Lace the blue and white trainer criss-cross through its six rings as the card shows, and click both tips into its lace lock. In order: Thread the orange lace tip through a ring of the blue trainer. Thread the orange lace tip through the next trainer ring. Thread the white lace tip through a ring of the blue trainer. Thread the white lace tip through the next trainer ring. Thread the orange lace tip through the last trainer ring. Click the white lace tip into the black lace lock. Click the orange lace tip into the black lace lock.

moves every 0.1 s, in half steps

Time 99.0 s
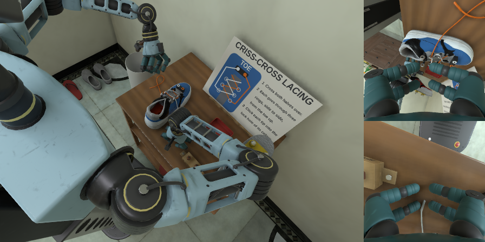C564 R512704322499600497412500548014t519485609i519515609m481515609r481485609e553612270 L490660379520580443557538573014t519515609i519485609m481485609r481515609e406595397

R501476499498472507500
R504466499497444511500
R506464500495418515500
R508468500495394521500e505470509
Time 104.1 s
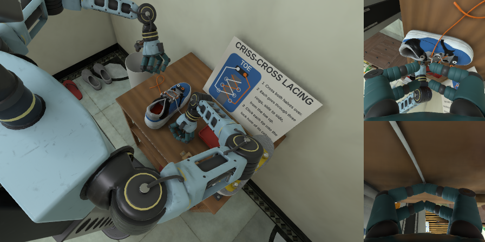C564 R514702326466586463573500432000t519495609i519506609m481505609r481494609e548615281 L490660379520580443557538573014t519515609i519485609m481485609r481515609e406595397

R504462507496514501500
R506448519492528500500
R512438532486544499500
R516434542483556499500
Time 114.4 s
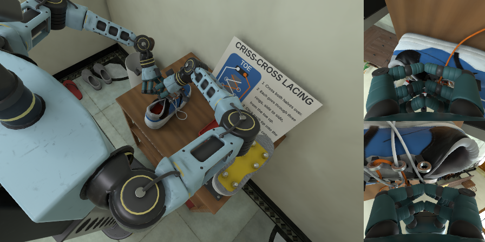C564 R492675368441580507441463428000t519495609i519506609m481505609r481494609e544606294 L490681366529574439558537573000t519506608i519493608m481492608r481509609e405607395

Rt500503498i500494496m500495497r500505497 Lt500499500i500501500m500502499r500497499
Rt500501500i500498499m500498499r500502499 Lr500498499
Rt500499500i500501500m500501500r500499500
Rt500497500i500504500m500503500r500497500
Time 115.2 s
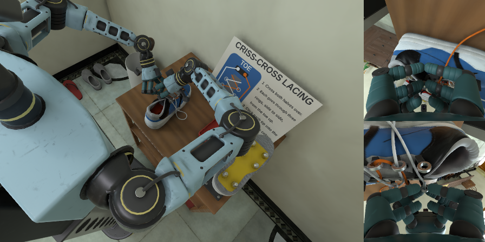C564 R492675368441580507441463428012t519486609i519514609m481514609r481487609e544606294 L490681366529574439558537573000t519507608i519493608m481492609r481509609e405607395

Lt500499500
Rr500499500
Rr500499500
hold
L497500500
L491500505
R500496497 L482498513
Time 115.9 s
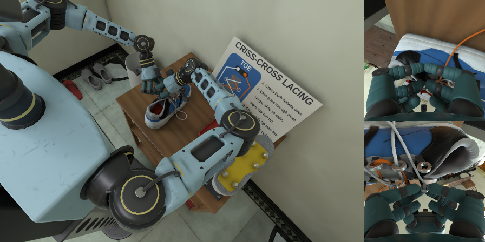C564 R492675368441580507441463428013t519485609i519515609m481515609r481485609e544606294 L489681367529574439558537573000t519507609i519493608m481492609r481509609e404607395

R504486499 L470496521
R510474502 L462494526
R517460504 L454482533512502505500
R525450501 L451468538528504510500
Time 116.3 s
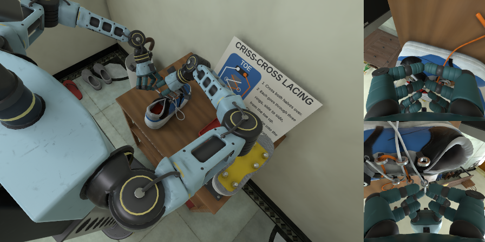C564 R494671368441580507441463429013t519485609i519515609m481515609r481485609e544604293 L483679372528576442558535574000t519507609i519493608m481492609r481509609e399606396

R536446489 L448448544546508515500
R545448473 L446434545557510519500
R551456455 L446424545565512522500
R556466442 L446422545567512524500e482412498
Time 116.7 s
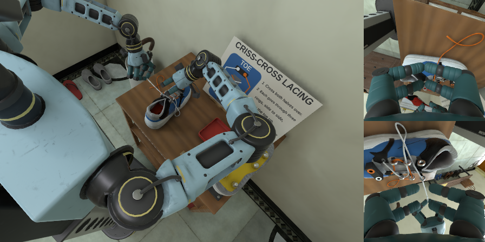C564 R501663365441581507441463429013t519485609i519515609m481515609r481485609e549600288 L475671380519591464559519578000t519507609i519493608m481492609r481509609e393593397

R559470437 L443418548560510522500e481422493
R558474435 L440416550550508520500
R550476442499498501500 L433412554534506518500
R540480451 L427410557522504515500
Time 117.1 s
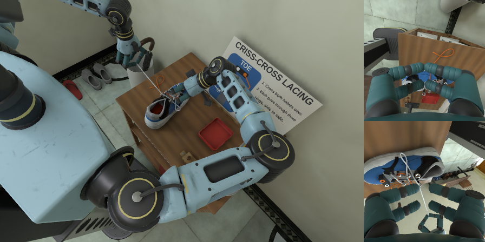C564 R511658353441580507441463428013t519485609i519515609m481515609r481485609e554597277 L463655390506600495562500578000t519507609i519493608m481492609r481509609e386582396

R526488469 L423408558512502513500
L423410558508500512500
L432420550506500510500
L445436541505500509500
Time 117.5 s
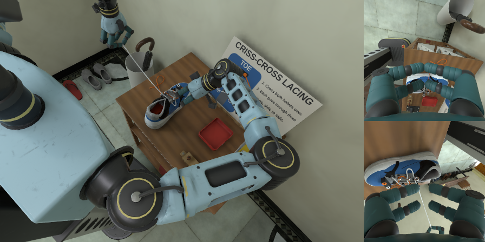C564 R514657351441580506441462428013t519485609i519515609m481515609r481485609e555597273 L452642399502600499562499578000t519507609i519493608m481492609r481509609e375579392

L466458525
hold
hold
hold
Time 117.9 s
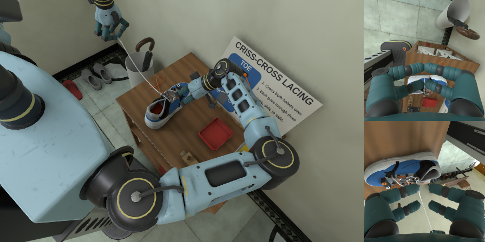C564 R514657351441580506441462428013t519485609i519515609m481515609r481485609e555597273 L448637403499600501562500578000t519507609i519493608m481492609r481509609e372579391

hold
hold
hold
hold
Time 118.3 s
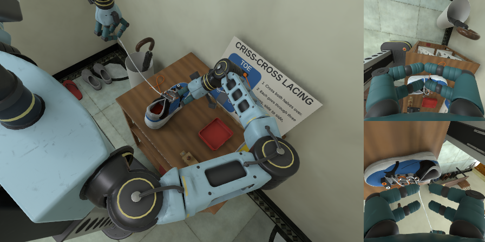C564 R514657351441580506442462428013t519485609i519515609m481515609r481485609e555597273 L448637403499600501562500578000t519507609i519493608m481492609r481509609e372579391

L503516492500482497500
L508534485500464494500
L514558477500442494500e507506505
L520570471500426492500
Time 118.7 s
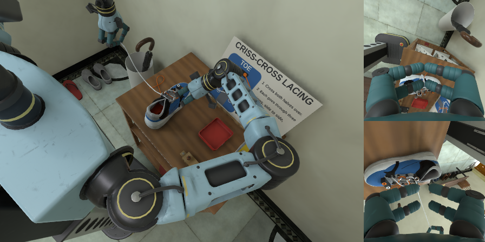C564 R514657351441580506441462428013t519485609i519515609m481515609r481485609e555597273 L449643400501600501543499590000t519507609i519493608m481492609r481509609e373580391

L526578469501418489500
L527580468501414489500
L529582466501414489500
L529582466501414489500
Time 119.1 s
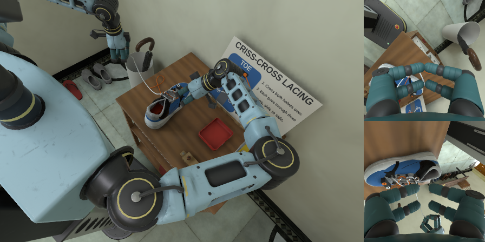C564 R514657351441580506441462428013t519485609i519515609m481515609r481485609e555597273 L454656396505600503501497600000t519507609i519493608m481492609r481509609e376582393

L530582465499414487500e537518515
L532582464501414486500e543520515
L531584462501416489500e552526516
L529584461499424490500e550542514
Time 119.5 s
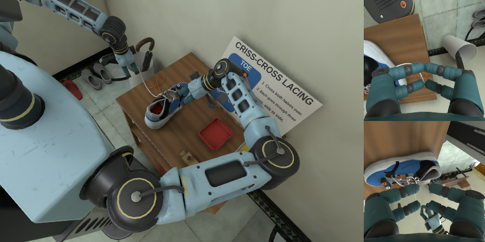C564 R514657351441580506441462428013t519485609i519515609m481515609r481485609e555597273 L459670390509599507452498588000t519507609i519493608m481492609r481509609e384586396

Re498504504 L524590457499448496500e553556512
L517598453497474500500e553558509
Re500494503 L510604445496492504500e554568503
L503602441494500505500e544574498
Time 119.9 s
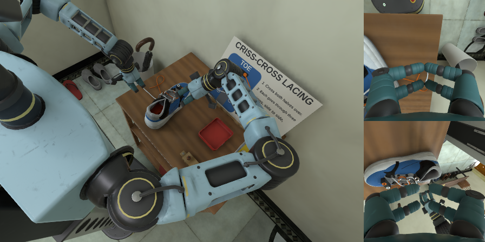C564 R514657351441580506441462428013t519485609i519515609m481515609r481485609e555597273 L462687383508599508433499574000t519507609i519493608m481492609r481509609e393595397

L492586440493500507500e533566495
L481570442491502508500e519560491
L469552444491500508500e500548492
L463538450490500509500e492540491
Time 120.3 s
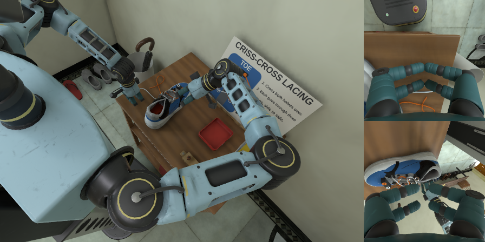C564 R514657351441580506442462428013t519485609i519515609m481515609r481485609e555596273 L459701372502600502433500574000t519507609i519493608m481492609r481509609e397606396

L463526458491500508500e492524494
R499498499 L468518467493500507500
L480512478
hold
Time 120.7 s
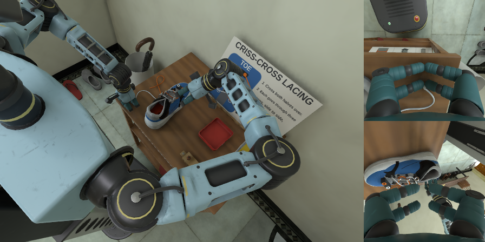C564 R514657351441580506442462428013t519485609i519515609m481515609r481485609e555596273 L454704367498600498433500574000t519507609i519493608m481492609r481509609e396609395

hold
hold
hold
Lt500502500i500499500m500500499r500499499
Lt500506500i500495500m500496499r500503499
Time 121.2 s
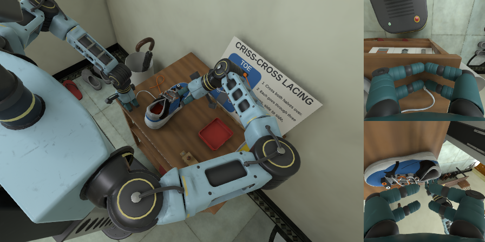C564 R514657351441580506442462428013t519485609i519515609m481515609r481485609e555596273 L454704366498600498433500574000t519507609i519493608m481492609r481509609e396609395

Lt500508501i500493501m500493500r500506500
Li500493501r500506500
hold
hold
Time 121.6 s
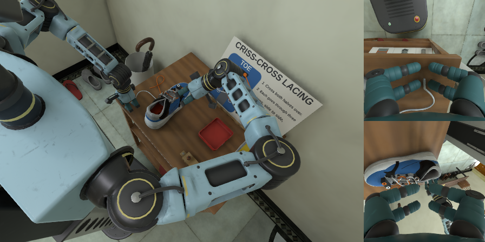C564 R514657351441580506442462428013t519485609i519515609m481515609r481485609e555596273 L454704367498600498433500574012t519514609i519486609m481486609r481514609e396609395

Lt500501500
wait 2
L499498499499502501500
L499488499499512501500
L500476500496526501500
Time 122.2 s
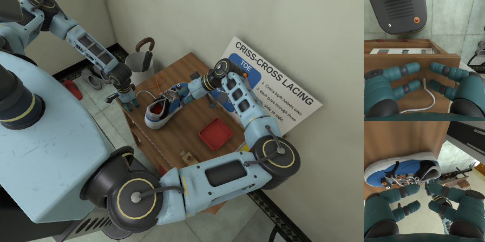C564 R514657351441580506442462428013t519485609i519515609m481515609r481485609e555596273 L454703366498600497436500577014t519515609i519485610m481485609r481515609e396609395

L505464509490552501500
L510458518484574503500
L521458532480598505500
L529462544476614506500
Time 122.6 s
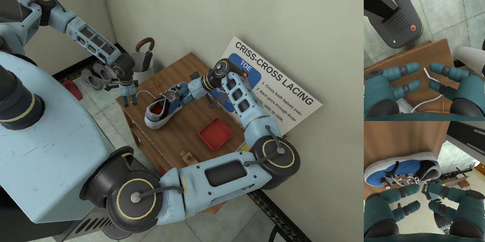C564 R514657351441580506441462428013t519485609i519515609m481515609r481485609e555596273 L456697370493599490475508597014t519515609i519485610m481485609r481515609e396605396

L534466550474626504500
L535466552474628504500
L537474547472630501500e564492497
L536482543469628498500e564498494
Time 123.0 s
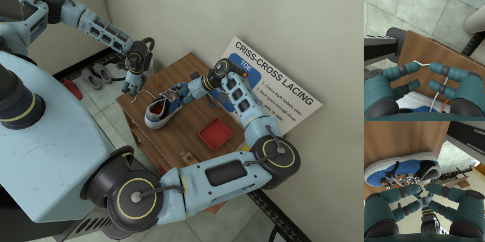C564 R514657351441580506441462428013t519485609i519515609m481515609r481485609e555596273 L462692379481597484547524585014t519515609i519485610m481485609r481515609e404602396

L536496537464626489500
L534506532460622485500
L531514529454622482500
L531518526453622480500
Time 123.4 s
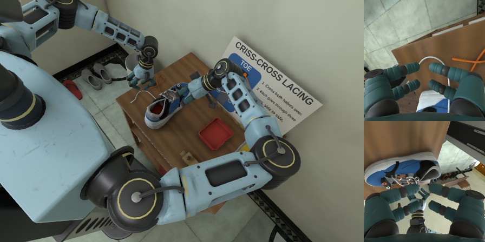C564 R514657351441580506441462428013t519485609i519515609m481515609r481485609e555596273 L468693384473593476591533525014t519515609i519485610m481485609r481515609e414605394

L531520526453622480500
L533522525453620480500
L533522522453620480500
L533522522453618480500
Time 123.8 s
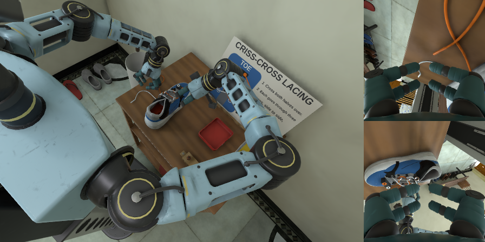C564 R514657351441580506441462428013t519485609i519515609m481515609r481485609e555596273 L474696388464589471585519451014t519515609i519485610m481485609r481515609e425611389

L527518519458606483500
L522516515467586487500
L514508509481556490500
L504504504
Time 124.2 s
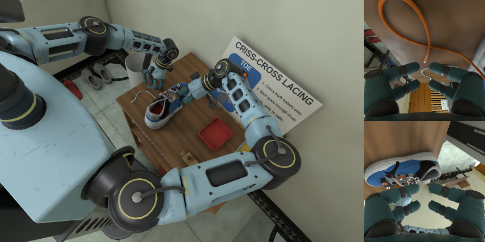C564 R514657351441580506442462428013t519485609i519515609m481515609r481485609e555596273 L478699391457586472554500416014t519515609i519485610m481485609r481515609e438617379

hold
hold
hold
hold
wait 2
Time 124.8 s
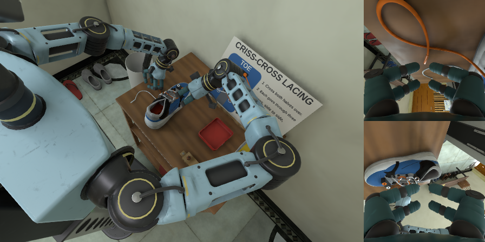C564 R514657351441580506442462428013t519485609i519515609m481515609r481485609e555596273 L478699391457586474553500415014t519515609i519485610m481485609r481515609e438617379

L496498498
hold
hold
hold
L499502499500520500500
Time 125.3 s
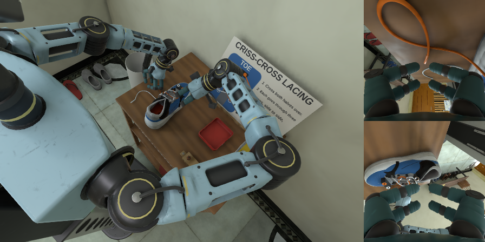C564 R514657351441580506442462428013t519485609i519515609m481515609r481485609e555596273 L478699391457586474553500415014t519515609i519485610m481485609r481515609e438617379

L501506499500536500500
L501512499500536500500
L500514497
L497514497
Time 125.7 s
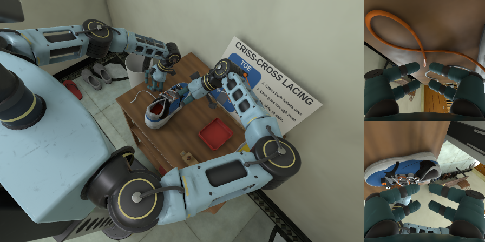C564 R514657351441580506442462428013t519485609i519515609m481515609r481485609e555596273 L478701392453586481537500407014t519515609i519485610m481485609r481515609e440617377

L497512497
hold
hold
L496500498
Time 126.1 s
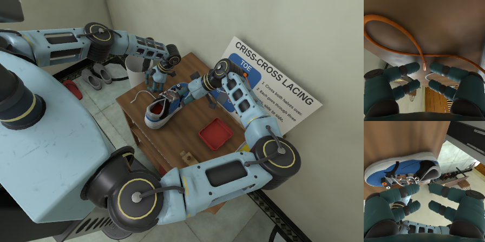C564 R514657351441580506442462428013t519485609i519515609m481515609r481485609e555596273 L478702392453586481537500407014t519515609i519485609m481485609r481515609e441619375

hold
hold
Lt500495500i500505500m500505500r500495500
hold
Lt500495500i500505500m500505500r500495500
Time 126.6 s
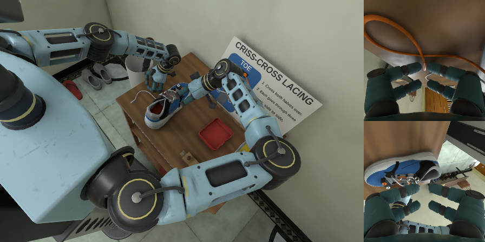C564 R514657351441580506442462428013t519485609i519515609m481515609r481485609e555596273 L478702392453586481537500407006t519511609i519489609m481488609r481512609e441619375

L496498498t500495500i500505500m500505500r500495500
Lt500495500i500505500m500505500r500495500
Lt500495500i500505500m500505500r500495500
Lt500499500i500501500m500501500r500499500
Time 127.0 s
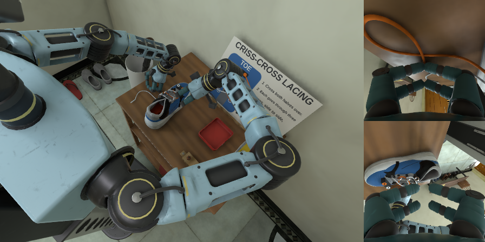C564 R514657351441580506442462428013t519485609i519515609m481515609r481485609e555596273 L478702392453586481537500407000t519506609i519493609m481493609r481507609e441619375

Lt500498498i500504497m500504497r500496497
hold
Lt500497498i500504497m500505497r500495497
hold
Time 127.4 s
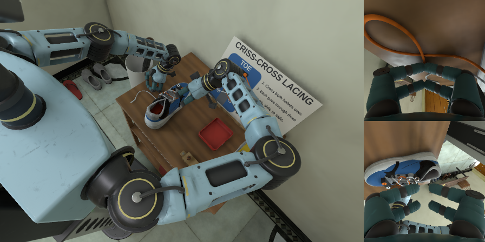C564 R514657351441580506442462428013t519485609i519515609m481515609r481485609e555596273 L478702392453586481537500407000t519506608i519494608m481494608r481506608e441619375

L497498497i500505497m500505497r500495497
Lt500496498
Li500506496m500506496r500494496
Lt500496497i500507495m500507495r500493495
Lt500495497
Lt500495496i500508494m500508494r500492494
Li500509494
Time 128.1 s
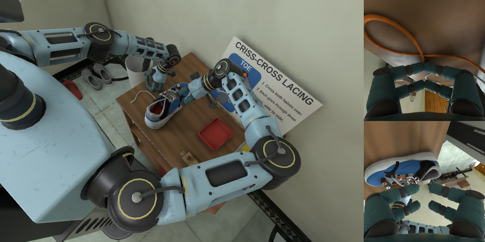C564 R514657351441580506442462428013t519485609i519515609m481515609r481485609e555596273 L478702392453586481537500407000t519505609i519494609m481495608r481506608e441619375

Lt500494495i500509493m500509493r500491493
Li500510493
L496494498i500510492
L496486498
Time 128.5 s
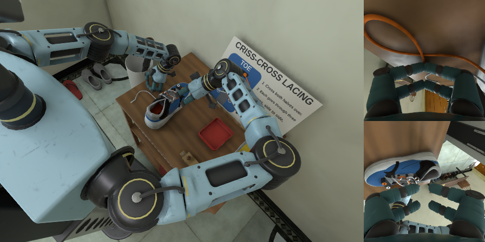C564 R514657351441580506442462428013t519485609i519515609m481515609r481485609e555596273 L478702392453586481537500407000t519505609i519494609m481495608r481505608e441618376

L496472496500494503500m500510492r500490492
L496460490501480504500t500493494i500511491
L494454481501464507500
L493450477501450510500t500492494i500512490m500511491r500489491
